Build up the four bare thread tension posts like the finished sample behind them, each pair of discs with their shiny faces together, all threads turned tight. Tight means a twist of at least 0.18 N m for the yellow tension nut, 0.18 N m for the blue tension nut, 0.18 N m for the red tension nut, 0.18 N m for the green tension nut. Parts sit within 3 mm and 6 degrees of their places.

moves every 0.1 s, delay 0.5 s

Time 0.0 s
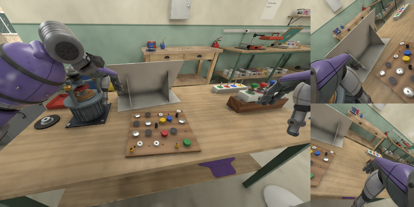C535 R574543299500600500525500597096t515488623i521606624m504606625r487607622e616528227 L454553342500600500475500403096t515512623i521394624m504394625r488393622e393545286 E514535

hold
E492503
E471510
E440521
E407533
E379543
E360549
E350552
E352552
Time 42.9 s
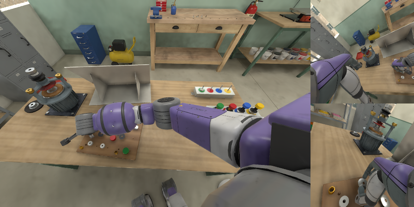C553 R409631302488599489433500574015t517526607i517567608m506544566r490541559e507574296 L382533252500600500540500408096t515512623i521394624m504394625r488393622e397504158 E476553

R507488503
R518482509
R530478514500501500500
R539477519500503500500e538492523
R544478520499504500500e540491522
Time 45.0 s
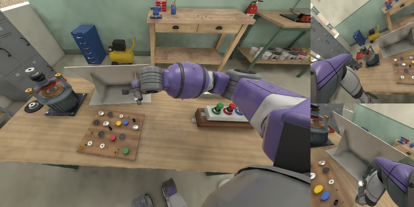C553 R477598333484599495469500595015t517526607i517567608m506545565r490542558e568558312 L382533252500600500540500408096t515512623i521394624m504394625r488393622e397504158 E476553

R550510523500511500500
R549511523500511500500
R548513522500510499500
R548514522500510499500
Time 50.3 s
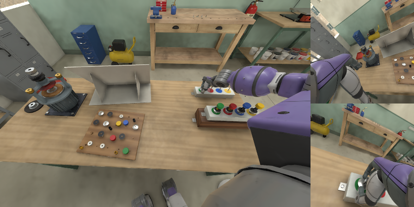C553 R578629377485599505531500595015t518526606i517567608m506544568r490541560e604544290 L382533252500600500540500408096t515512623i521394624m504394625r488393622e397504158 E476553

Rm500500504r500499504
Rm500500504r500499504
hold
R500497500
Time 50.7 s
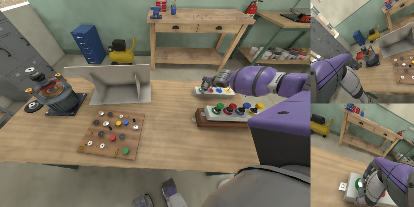C553 R578629376485599505531500595019t518523606i517569608m506544568r490541560e604544290 L382533252500600500540500408096t515512623i521394624m504394625r488393622e397504158 E476553

R500491500
R500480500
R500468500
R496468499
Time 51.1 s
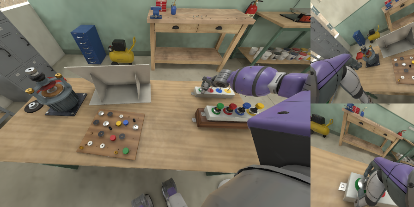C553 R578629376485599505531500595025t517520606i516575607m506544573r490540565e604544290 L382533252500600500540500408096t515512623i521394624m504394625r488393622e397504158 E476553

R491476497
R481487493
R470494488
R459499483499498500500
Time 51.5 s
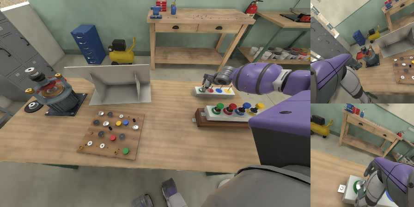C553 R579623376485599505531500595025t517520606i516575607m506544574r490540566e605541289 L382533252500600500540500408096t515512623i521394624m504394625r488393622e397504158 E476553

R453502480499495500500
R450502477500493501500
R451502476500492501500
R452502476500491500500e492509508
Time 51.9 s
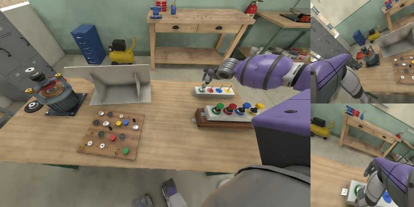C553 R573614374485599505531500595025t517520606i516575607m506544574r490540566e607537288 L382533252500600500540500408096t515512623i521394624m504394625r488393622e397504158 E476553

R452503475500490500500e490511509
R453503475500490500500e488513510
R452504473499490500500
R453503474499490500500
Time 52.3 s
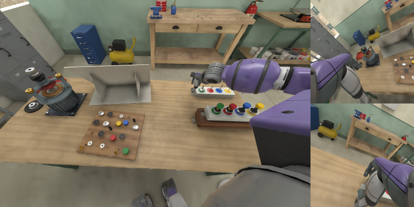C553 R552614365484599504524500597025t517520606i516575607m506544574r490540566e605540289 L382533252500600500540500408096t515512623i521394624m504394625r488393622e397504158 E476553

R453504474500490500500
R452504473500490500500
R451504472500489501500e476520512
R453504474500490501500e474518512
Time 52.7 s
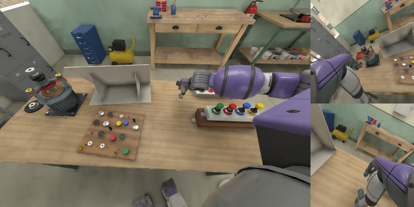C553 R531615355484599502509500600025t517520606i516575607m506544574r490540566e601545293 L382533252500600500540500408096t515512623i521394624m504394625r488393622e397504158 E476553

R453503474500490500500e470520512
R454504473499490500500e468521511
R453504473499490500500e466520510
R452503473500490500500e463519508
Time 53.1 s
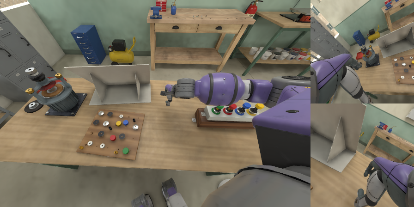C553 R511617343484599499494500600025t517520606i516575607m506544574r490540566e593554298 L382533252500600500540500408096t515512623i521394624m504394625r488393622e397504158 E476553

R452503473500490500500e461518506
R452504473500490500500e460517505
R453504474500490501500e460515504
R453503473500490501500e458513502
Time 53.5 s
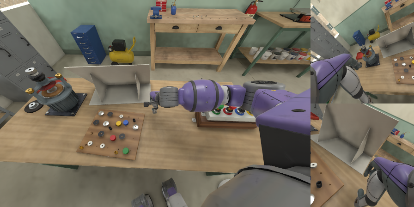C553 R490618332484599496479501598025t517520606i516575607m506544574r490540566e581562303 L382533252500600500540500408096t515512623i521394624m504394625r488393622e397504158 E476553

R453503473500490500500e457511500
R452503473500490500500e456509497
R452504473500490500500e456507495
R453503473500490501500e456505494
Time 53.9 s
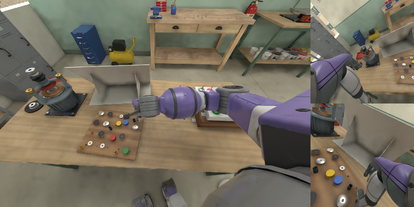C553 R470620321485599494465500594025t517520606i516575607m506544574r490540566e564570306 L382533252500600500540500408096t515512623i521394624m504394625r488393622e397504158 E476553

R453503473500491501500e457504491
R453503473500493500500e455503487
R452503473500495500500e453502483
R456507475e457502481
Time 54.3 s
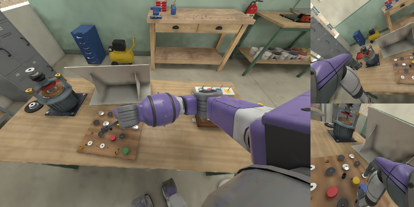C553 R449622309486599492451501587025t517520606i516575607m506544574r490540566e545575307 L382533252500600500540500408096t515512623i521394624m504394625r488393622e397504158 E476553

R461511478e462502479
R471513483500500501500
R484513490
R494510496
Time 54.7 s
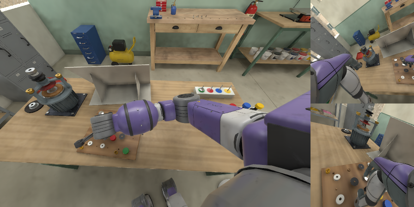C553 R428623298487599490441501581025t517520606i516575607m506544574r490540566e525577303 L382533252500600500540500408096t515512623i521394624m504394625r488393622e397504158 E476553

R499505499
R500501500
hold
hold
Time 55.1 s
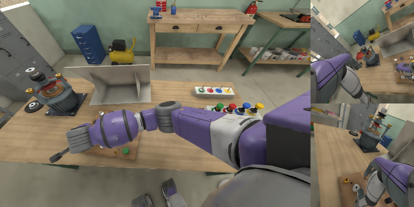C553 R413628289487599490440501580025t517520606i516575607m506544574r490540566e509577295 L382533252500600500540500408096t515512623i521394624m504394625r488393622e397504158 E476553

R500503500t500504500i500495500
R500507500t500503500i500498500
R501509500t500502500
R501511500t500499500i500499500
R501512500t500501499i500496499m500500499r500500499
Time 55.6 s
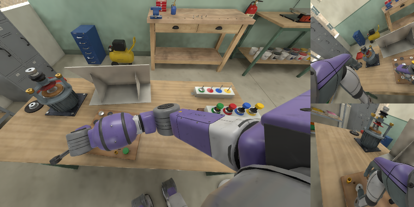C553 R413630289487599490440500580025t517520606i516575607m506544574r490540566e508578293 L382533252500600500540500408096t515512623i521394624m504394625r488393622e397504158 E476553

R500511499t500499500i500499500m500500501r500500501
R500510500t500502500i500498500m500500499r500500499
R500508500i500500501m500500501r500500501
R500505500i500498500m500499500r500501500
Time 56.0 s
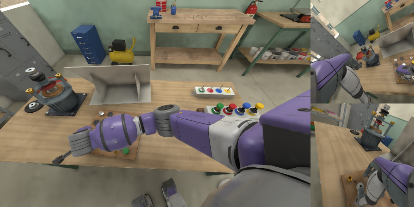C553 R413633289487599490440500580021t517523606i517572607m506544574r490540566e508579292 L382533252500600500540500408096t515512623i521394624m504394625r488393622e397504158 E476553

Ri500501500m500500501r500500501
Ri500501500
Ri500501500
Rt500502500i500497500
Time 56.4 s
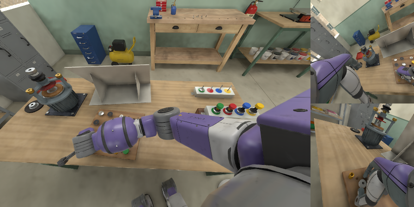C553 R413637289487599490440500580019t516523606i517570607m506544574r490540565e508581290 L382533252500600500540500408096t515512623i521394624m504394625r488393622e397504158 E476553

Rt501505500i501495500
hold
Ri501495500
Ri500495500
Rt500501500i500495500
Rt500499500i499500500
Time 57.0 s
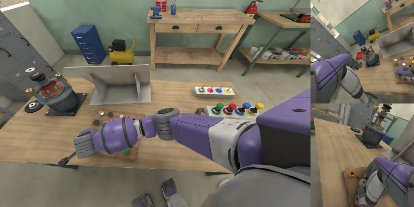C553 R413638289487599490440500580016t517525606i517569608m506544575r490540566e508581290 L382533252500600500540500408096t515512623i521394624m504394625r488393622e397504158 E476553

Rt500500499i500499499m500500499r500500499
Rt500502498i500497498m500500497r500500497
R500498500t500502499
R500495500t500503500i500496499m500500497r500500497
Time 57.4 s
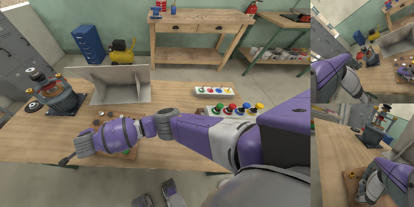C553 R413638289487599490440500580009t517529606i518563608m506544575r490540566e508581290 L382533252500600500540500408096t515512623i521394624m504394625r488393622e397504158 E476553

R500492500m500500497r500500497
R500491500t501503499i501496499m500500497r500500497e499495506
R500488500i501495498m500500497r500500497
R500487500m500500497r500501497
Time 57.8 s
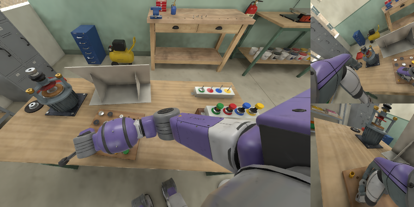C553 R413638289487599490440500580009t517529605i518562607m506544573r490540564e508581290 L382533252500600500540500408096t515512623i521394624m504394625r488393622e397504158 E476553

R500489500
R500491500t499503498m500500497
R500495500m500501498r500501499
hold
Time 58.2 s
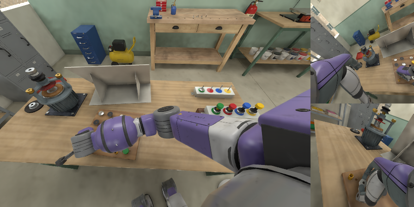C553 R413634289487599490440500580008t518530606i518562608m506544569r490540561e508580291 L382533252500600500540500408096t515512623i521394624m504394625r488393622e397504158 E476553

hold
R502494502
R507487504
R518482511
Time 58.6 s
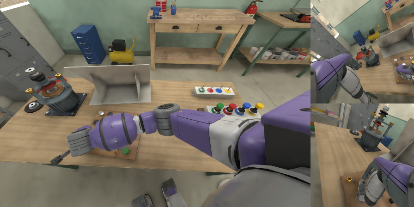C553 R413630289487599490440500580007t518531606i518562608m506544565r490541558e508579293 L382533252500600500540500408096t515512623i521394624m504394625r488393622e397504158 E476553

R530479517e527494522
R538478522500502500500e535492524
R543477525500504500500e539492522
R544478525500506499500e539493519
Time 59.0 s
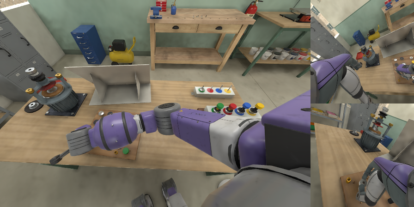C553 R413628289487599490440500580008t518531606i518562608m506545565r490542558e508578293 L382533252500600500540500408096t515512623i521394624m504394625r488393622e397504158 E476553

R544478525500507499500e539492516
R544478525499508499500e539491514
R545478526500509500500e540489512
R545480526500509500500e540488510
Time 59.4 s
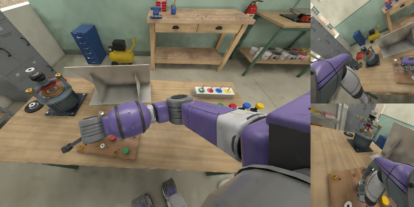C553 R427619297486599490442500581008t518531606i518562608m506545565r490542558e519576301 L382533252500600500540500408096t515512623i521394624m504394625r488393622e397504158 E476553

R545480526500509499500e540486507
R545483526499509499500e541486504
R546485527500509499500e543485501
R547488526500509500500e544485498
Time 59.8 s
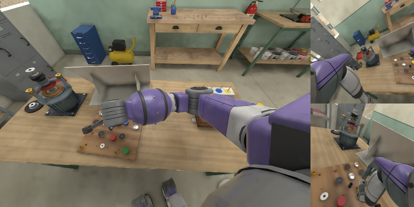C553 R446609307485599491451500587008t518531606i518562608m506545565r490542558e536573308 L382533252500600500540500408096t515512623i521394624m504394625r488393622e397504158 E476553

R546490526500509500500e544483496
R548493527500510499500e544482492
R547495528500509499500e542481489
R547498527500509500500e541481486
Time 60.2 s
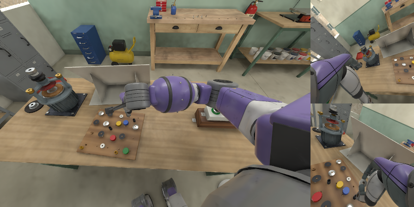C553 R465601318484599493463500593008t518531606i518562608m506545565r490542558e554567311 L382533252500600500540500408096t515512623i521394624m504394625r488393622e397504158 E476553

R548501527500509500500e539481484
R548503528500509500500e536480482
R547506527500509500500e531480482
R547509526500509500500
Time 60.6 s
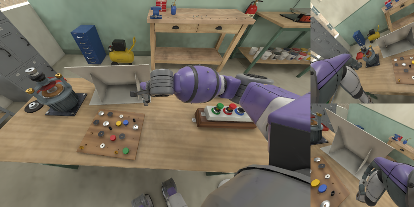C553 R486597330484599496476500597008t518531606i518562608m506545565r490542558e573560309 L382533252500600500540500408096t515512623i521394624m504394625r488393622e397504158 E476553

R546511526500509500500
R547512527500509500500
R546514526500509499500
R548515525500509499500
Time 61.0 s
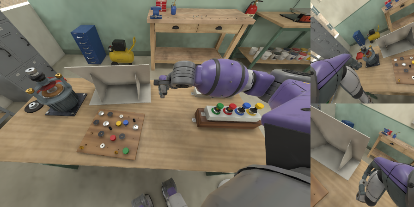C553 R506598341483599498489500599008t518531606i518562608m506545565r490542558e590552302 L382533252500600500540500408096t515512623i521394624m504394625r488393622e397504158 E476553

R547513524501509500500
R548512524501510500500
R549512522500510500500
R549510521500509500500
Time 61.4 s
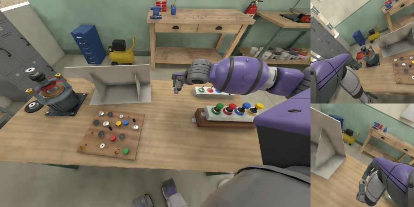C553 R527603352483599500502501600008t518531606i518562608m506545565r490542558e600544294 L382533252500600500540500408096t515512623i521394624m504394625r488393622e397504158 E476553

R550509519500508500500
R551508518501507499500
R552507517501506499500
R552505515500505500500
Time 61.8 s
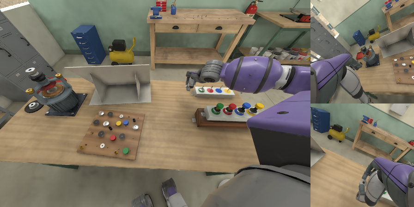C553 R547609363483599502516500599008t518531606i518562608m506545565r490542558e605540289 L382533252500600500540500408096t515512623i521394624m504394625r488393622e397504158 E476553

R552504512
R545505509
R535508507
R521512504
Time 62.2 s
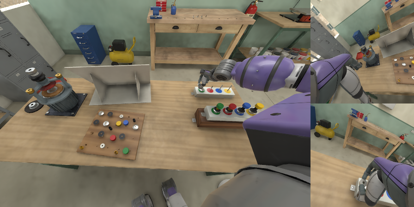C553 R569613371484599504527500596008t518531606i518562608m506545565r490542558e608536286 L382533252500600500540500408096t515512623i521394624m504394625r488393622e397504158 E476553

R510513502
R503508500
hold
hold
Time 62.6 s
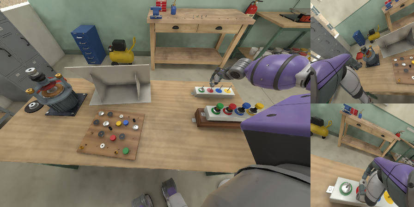C553 R589615375484599505530500595008t518531606i518562608m506545565r490542558e609534285 L382533252500600500540500408096t515512623i521394624m504394625r488393622e397504158 E476553

hold
R499501500
R499502500
R500503500
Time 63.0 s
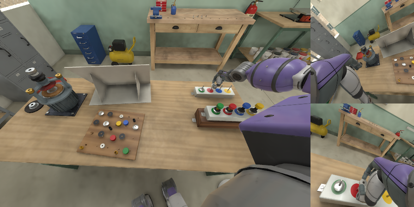C553 R594619376484599505531500595008t518531606i518562608m506545565r490542558e609536285 L382533252500600500540500408096t515512623i521394624m504394625r488393622e397504158 E476553

R500503500
R500503500
R500503500
R500503500
R500503500
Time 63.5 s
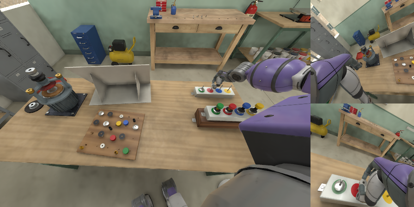C553 R594619376484599505531500595008t518531606i518562608m506545565r490542558e608537285 L382533252500600500540500408096t515512623i521394624m504394625r488393622e397504158 E476553

R500503500
R500503500
R500504500
R500504500
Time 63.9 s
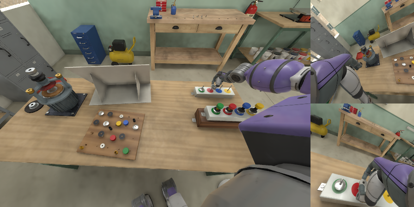C553 R594621376484599505531500595008t518531606i518562608m506545565r490542558e608537286 L382533252500600500540500408096t515512623i521394624m504394625r488393622e397504158 E476553

R500504500
R500503500
R500503500
R500503500
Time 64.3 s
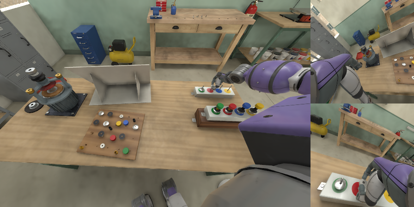C553 R594622376484599505531500595008t518531606i518562608m506545565r490542558e608538286 L382533252500600500540500408096t515512623i521394624m504394625r488393622e397504158 E476553

R500504500
R500505500
R500506500
R500506500e498500503
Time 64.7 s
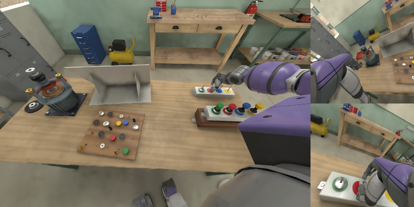C553 R594623376484599505531500595008t518531606i518562608m506545565r490542558e608539286 L382533252500600500540500408096t515512623i521394624m504394625r488393622e397504158 E476553

R500505500
R500505501
R500506500
R500506500
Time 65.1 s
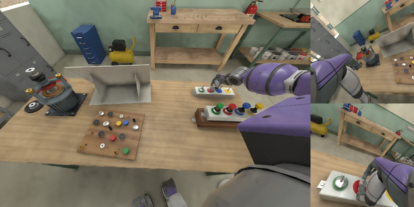C553 R594625376484599505531500595008t518531606i518562608m506545565r490542558e607540286 L382533252500600500540500408096t515512623i521394624m504394625r488393622e397504158 E476553

R500506500
R500506500
R500505500
hold
